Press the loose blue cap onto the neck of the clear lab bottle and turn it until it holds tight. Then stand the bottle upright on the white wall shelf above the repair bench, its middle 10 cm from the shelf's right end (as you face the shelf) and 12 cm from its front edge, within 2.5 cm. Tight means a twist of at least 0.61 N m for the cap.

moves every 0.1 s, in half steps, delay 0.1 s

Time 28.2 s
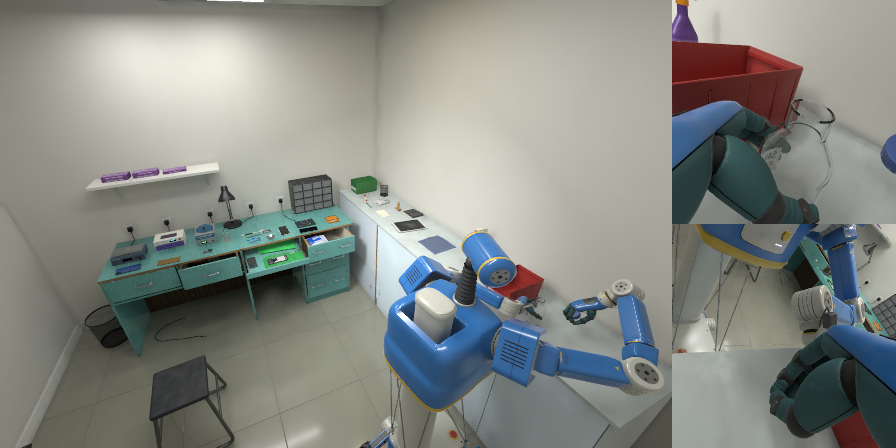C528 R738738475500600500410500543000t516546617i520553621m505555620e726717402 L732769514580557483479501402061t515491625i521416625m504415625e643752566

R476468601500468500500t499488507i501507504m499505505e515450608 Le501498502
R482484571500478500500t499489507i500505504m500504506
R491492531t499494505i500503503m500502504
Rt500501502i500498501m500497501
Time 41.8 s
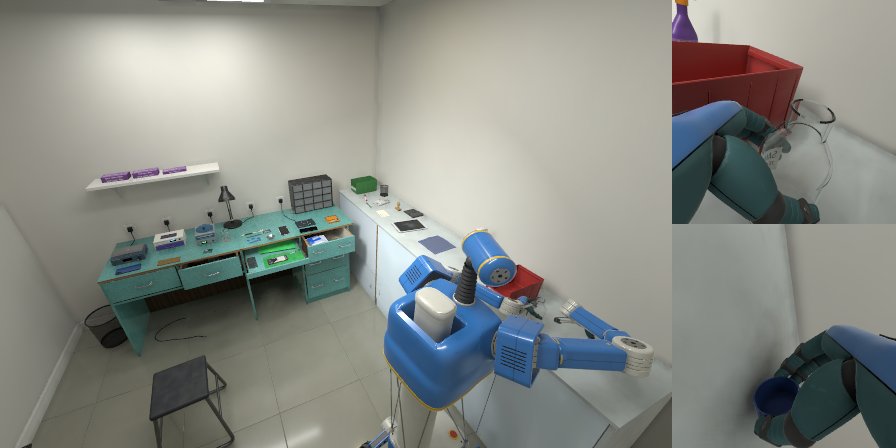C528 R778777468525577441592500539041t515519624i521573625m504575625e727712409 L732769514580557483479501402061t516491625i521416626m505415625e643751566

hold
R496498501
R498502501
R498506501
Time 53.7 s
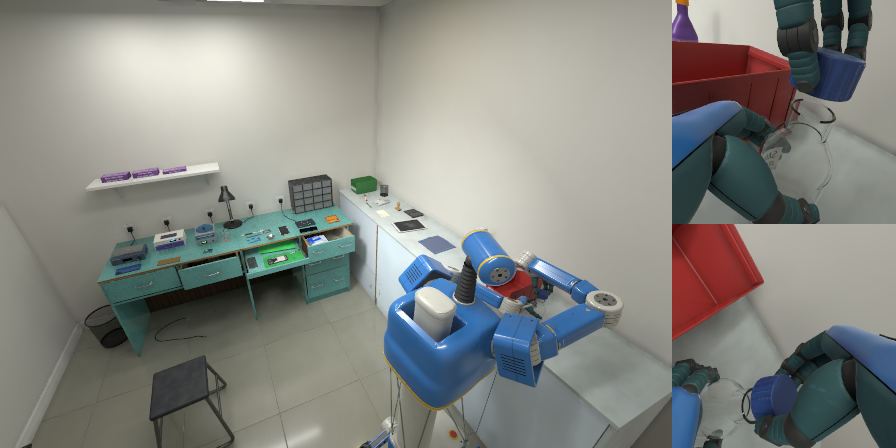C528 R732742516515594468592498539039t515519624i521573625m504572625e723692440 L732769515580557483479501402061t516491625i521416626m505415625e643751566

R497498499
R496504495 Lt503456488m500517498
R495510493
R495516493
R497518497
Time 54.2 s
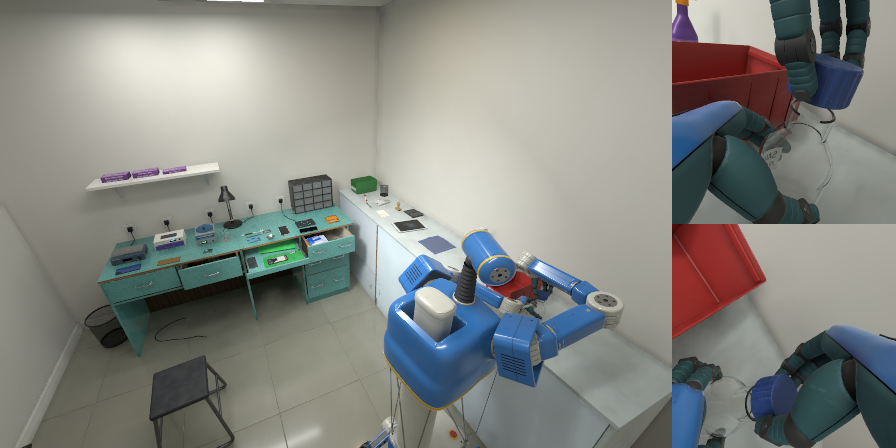C528 R732744515515594469592499539039t515519624i521573625m504572625e723693440 L732769515580557483479501402061t516491625i521416626m504415626e643751566

R497518499
R497514499
R497510499
R497508499
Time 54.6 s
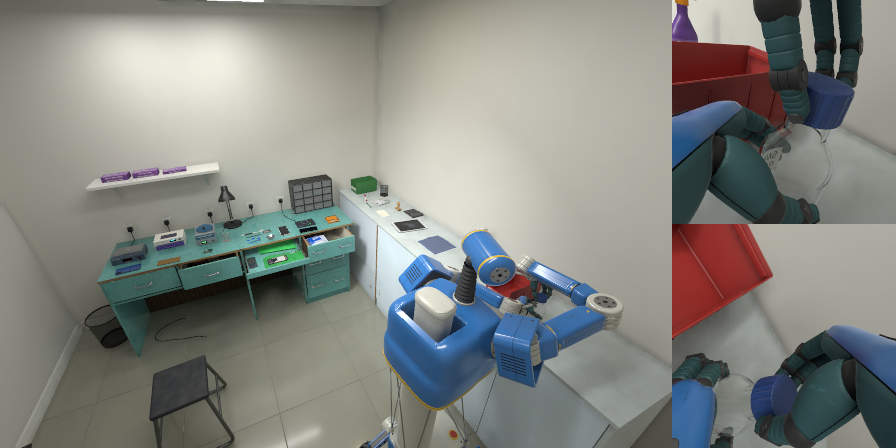C528 R732747515515594469592498539039t515519624i521573625m504572625e724695440 L732769515580557483479501402061t516491625i521416626m504415626e643751566

R497508499
R497508499
R497508499
R497508499
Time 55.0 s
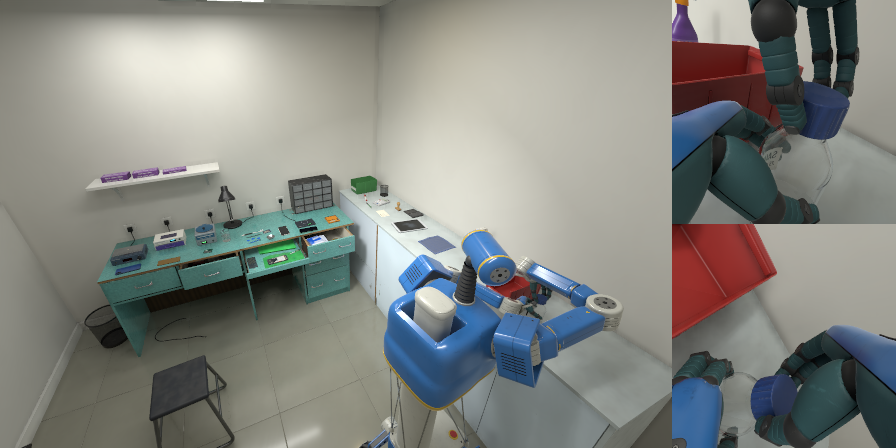C528 R732749515515594468592499539039t515519624i521573625m504572625e724696440 L732769515580557483479501402061t516491625i521416626m504415626e643751566

R498506501
R498506501
R497508499
hold
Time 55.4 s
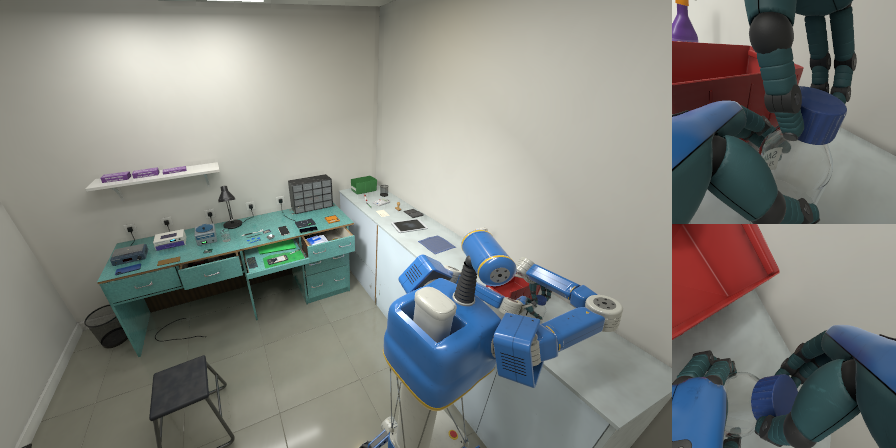C528 R732750515515594469592498539039t515519624i521573625m504572625e724697440 L732769514580557483479501402061t516491625i521416626m504415626e643751566

R500506500
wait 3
R500498500t501513498i500491499m501496499
Rt501500500i500499500m500499500
Rt500498500i500502500m500502500
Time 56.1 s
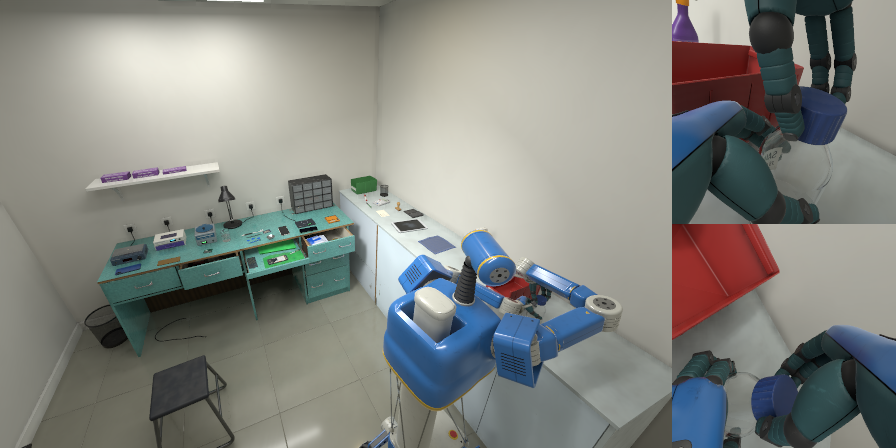C528 R732750515515594469592498539040t515518624i521574625m504572625e724697440 L732769514580557483479501402061t516491625i521416626m504415626e643751565

Rt500496500i500504500m500504500
Rt500491500i500511500m500512500
Ri500509500
Rt500495500m500507500
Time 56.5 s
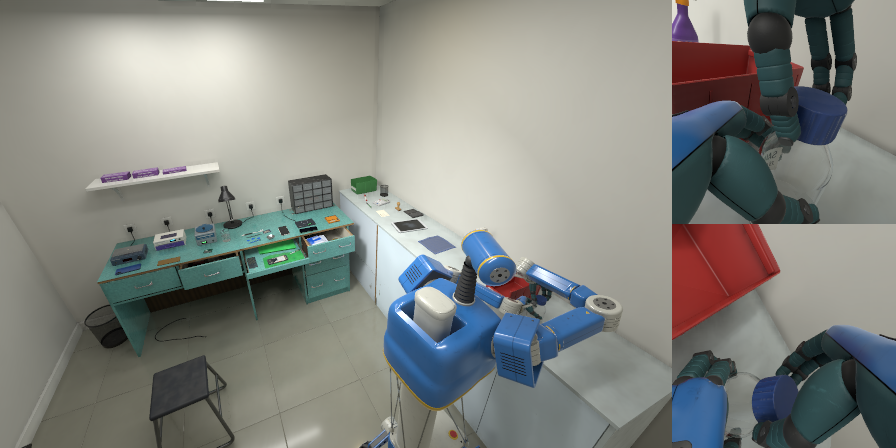C528 R732750515515594468592499539058t515510624i521583625m504582626e724697440 L732769515580557483479501402061t515491625i521416626m504415626e643751566

Rt500499500i500501500m500502500
R497496499505500502500t501501500
R497496499515500507500
R499494496527500513500
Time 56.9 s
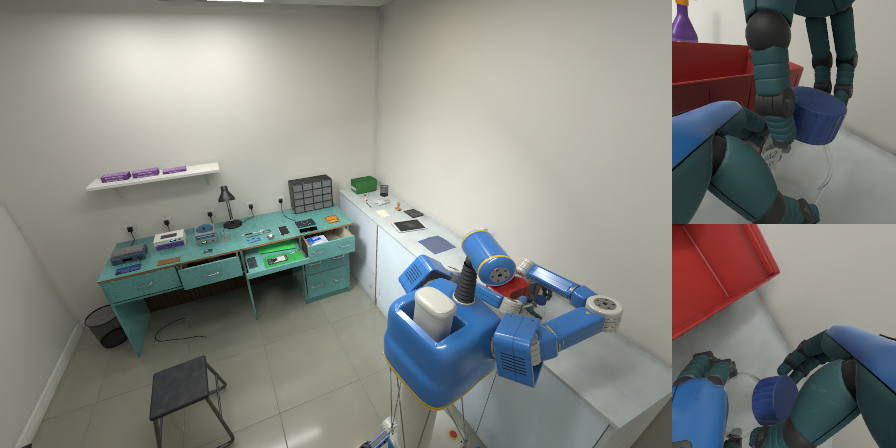C528 R732750516513595472592499539060t515509624i521584625m504584626e725697438 L732769515580557483479501402061t516491625i521416626m504415626e643751566

R500492494534500517500
R500492494537498518500
R500494494534498517500
R500496494524484512500
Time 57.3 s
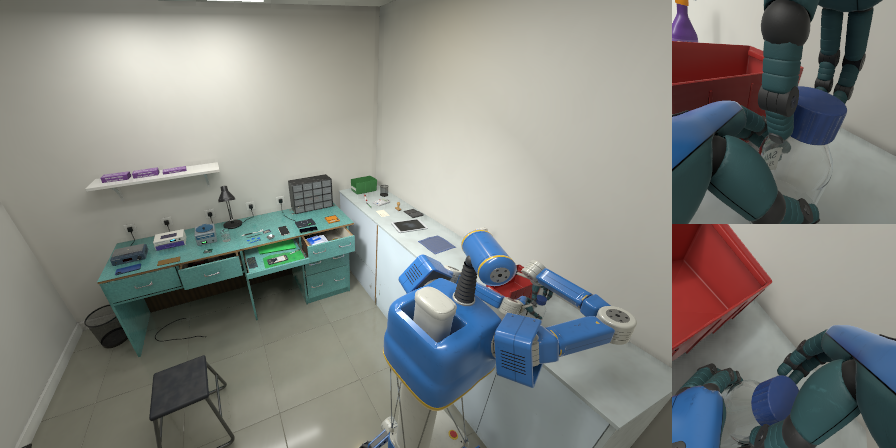C528 R732750516503600494592500540060t515509624i521584625m504584626e727701427 L732769515580557483479501402061t515491625i521416626m504415626e643751566

R499496496512456508500
R496498500503424503500e502506431
R496496500501400502500
R494498496500388500500
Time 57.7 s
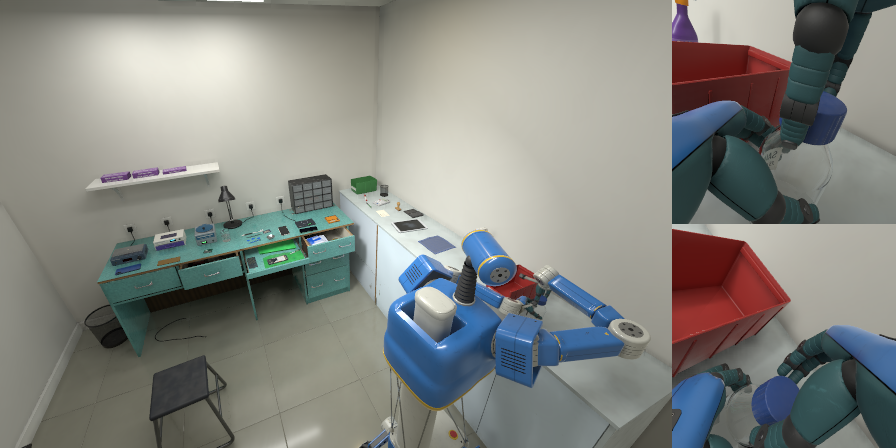C528 R731750516499600499568501573060t515509624i521584625m504584626e727703414 L732769515580557483479501402061t516491625i521416626m504415626e643751566

R496496495502386499500
R497498497502390499500
R499498498500392500500
R497498499500392500500
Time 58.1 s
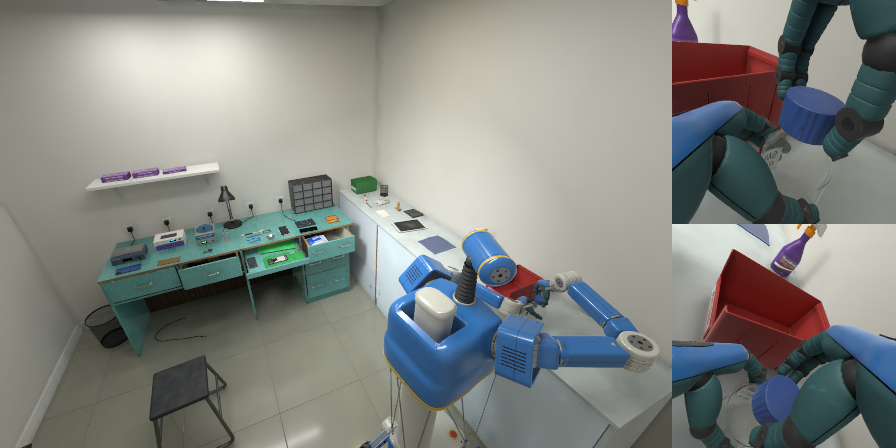C528 R731750515500600499502501600060t515509624i521584625m504584626e727708409 L732769514580557483479501402061t516491625i521416626m504415626e643751566

R497496499500388500500
R497498499500384500500
R497498499500382500500
R496498500500384500500
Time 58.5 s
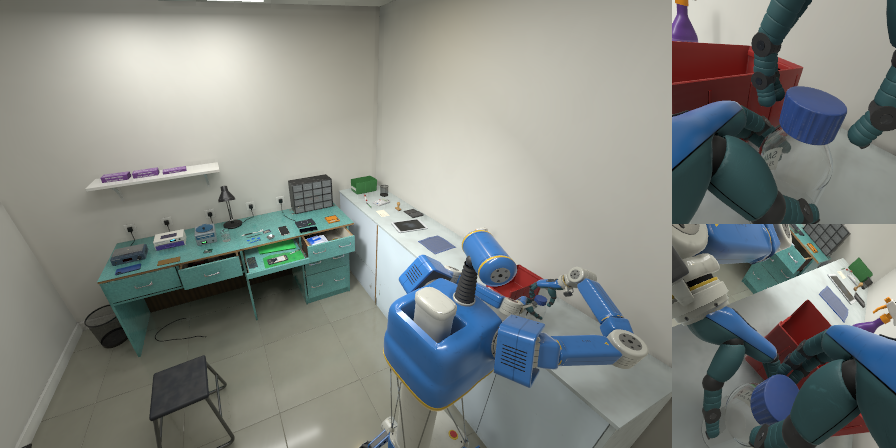C528 R731750514500600500434500575060t515509624i521584625m504584626e728715421 L732769514580557483479501402061t516491625i521416626m504415626e643751566

R496496500500398500500e490496602
R496496500499420498500
R497496499499454498500
hold
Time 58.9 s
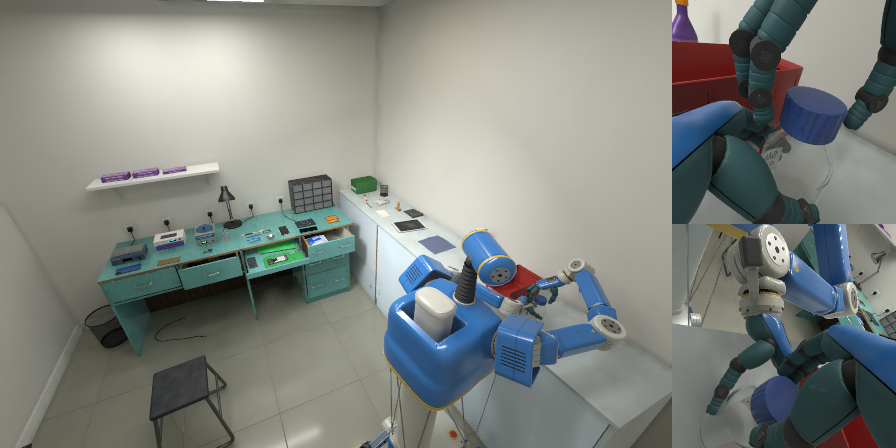C528 R731749514500600500405500530060t515509624i521584625m504584626e726714436 L732769515580557483479501402061t516491625i521416626m504415626e643751565

hold
hold
hold
Rt500502500i500499500m500499500
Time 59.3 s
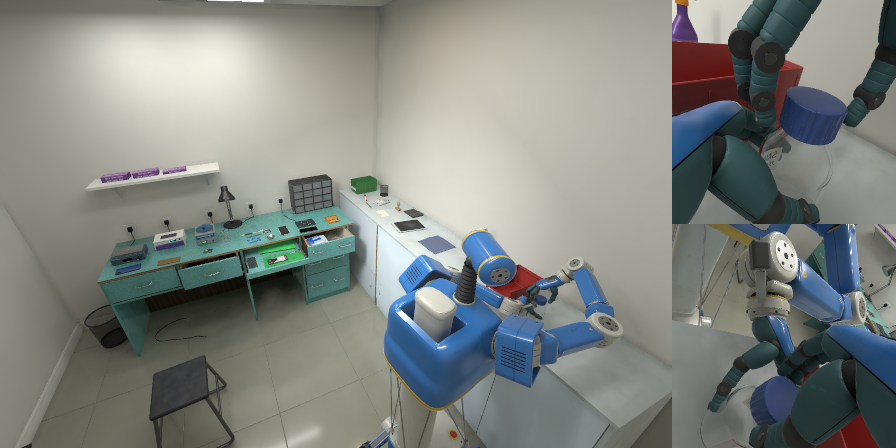C528 R731749514500600500404500529059t515510624i521584625m504584626e726714437 L732769514580557483479501402061t516491625i521416626m504415626e643751566

Rt500506500i500495500m500495500
hold
Rt500505500i500495500m500495500
Rt500504500i500495500m500494500
Rt500504500i500495500m500494500
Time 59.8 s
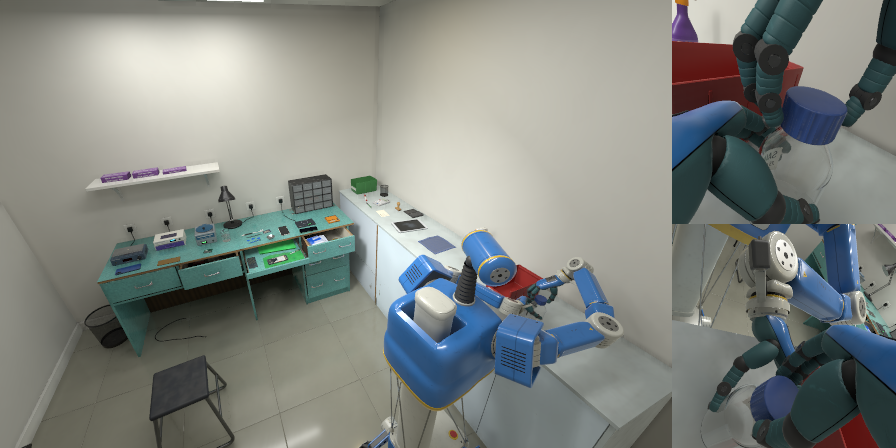C528 R731749514500600500404500529047t516516624i521577625m504578626e726714437 L732769514580557483479501402061t516491625i521416626m504415626e643751566

Ri500495500m500494500
Rt500498500i500495500m500494500
R497500499i500495500m500499500
Rt500511499i500494499m501497499
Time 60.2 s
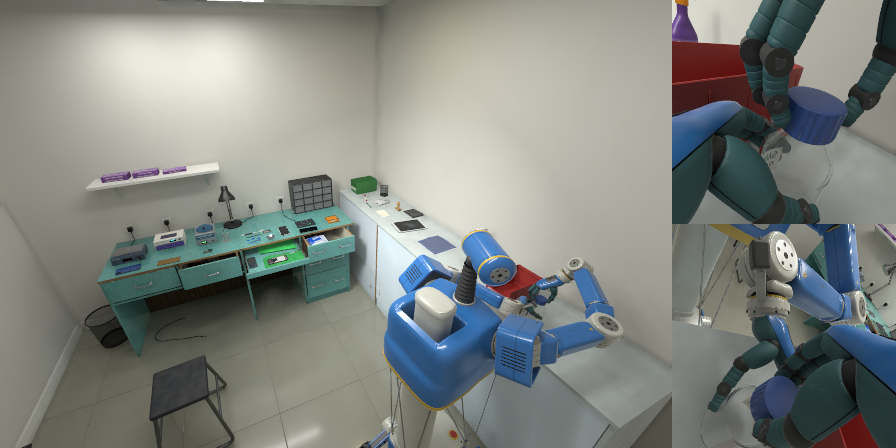C528 R731749514500600500404500529043t516515624i521572626m504572626e726714437 L732769514580557483479501402061t516491625i521416626m504415626e643751566

R497502499t502530493i500486496m501493497
Rt504543485i499476492m501487495
R498502501t504543484i499474491m500485495
R498502501t504543483i499472490m500483494
hold
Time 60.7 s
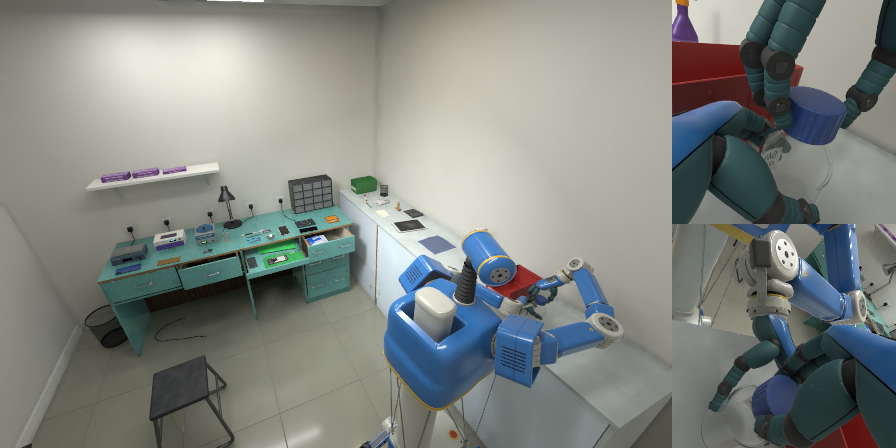C528 R731750514500600500404500529037t516520624i522571625m503572625e726714437 L732769514580557483479501402061t516491625i521416626m504415626e643751566

R496504501
Rt503542483
R496504501500512500500
R496502501500534500500
R496504501500566500500
R496504501500592500500
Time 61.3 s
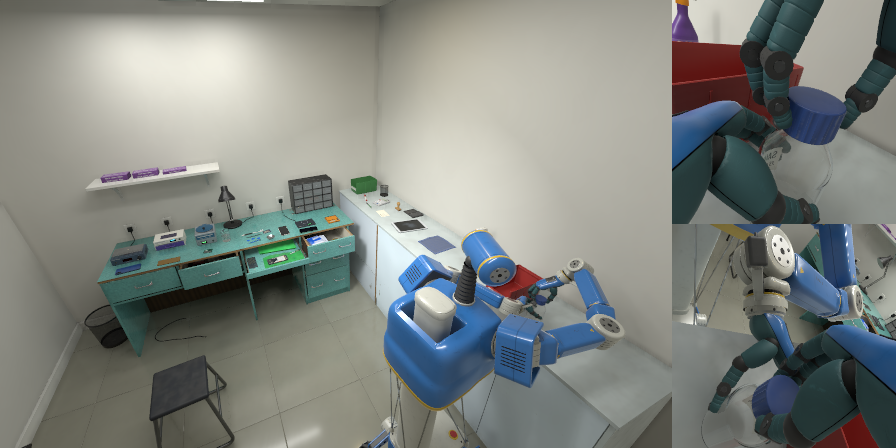C528 R731750514501600500409501542037t516520624i522571625m503572625e727715431 L732769515580557483479501402061t516491625i521416626m504415626e643751566

R496504501500610500500
R497502503500616500500
R497502503502618499500
R498504505502618499500
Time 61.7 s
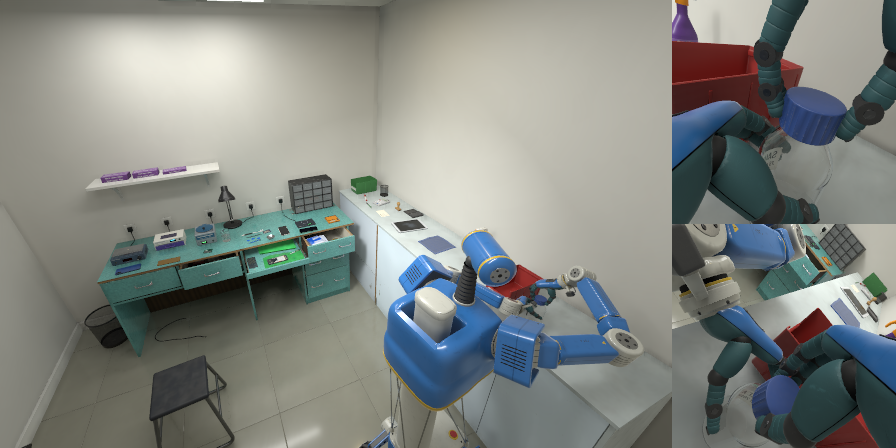C528 R731750514501600499456501590037t515520624i522571625m503572625e728714414 L732769514580557483479501402061t515491625i521416626m504415626e643751566

R498504505503616501500
R498504505501616502500
R500506504501616502500
R500506504500618500500
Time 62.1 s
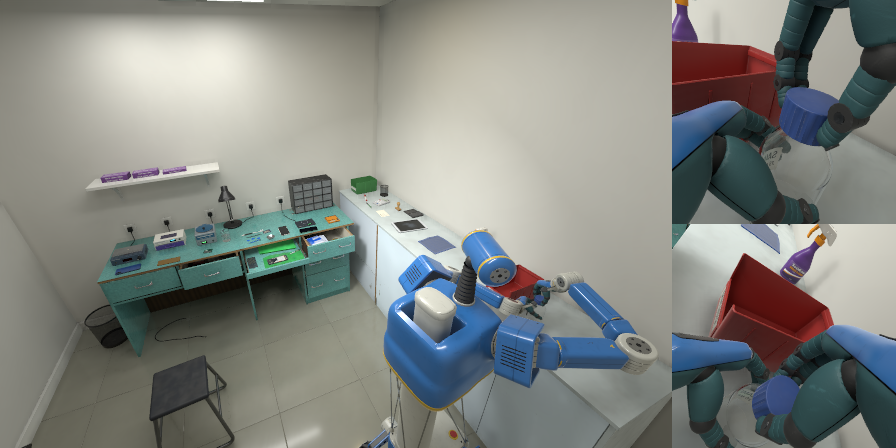C528 R731750515500600499530501595037t514520624i522571625m503572625e727707410 L732769514580557483479501402061t515491625i521416626m504415626e643751566

R500506504500618500500
R501506504499618498500
R501506504499618498500t506543483m501483495
R503506501499618498500
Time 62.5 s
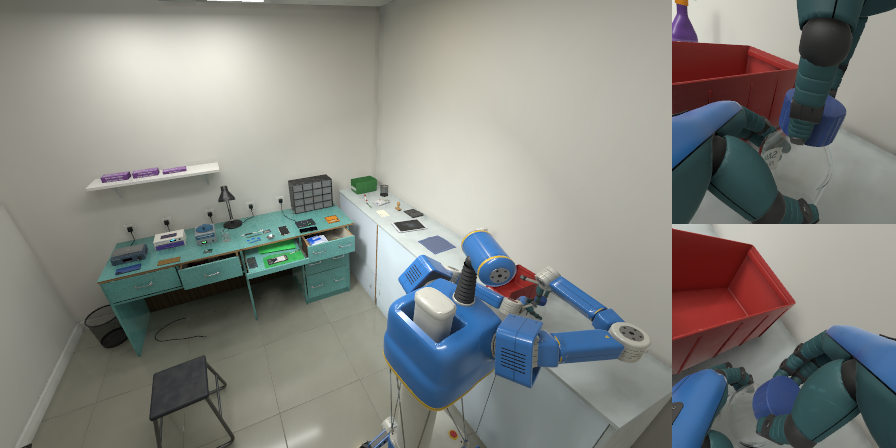C528 R731750516499600500587501549037t514520624i522571625m503572625e728705424 L732769514580557483479501402061t515491625i521416626m504415626e643751566

R502506499500614500500
R500506500500590500500
R498504501497564499500
R497504499498546501500
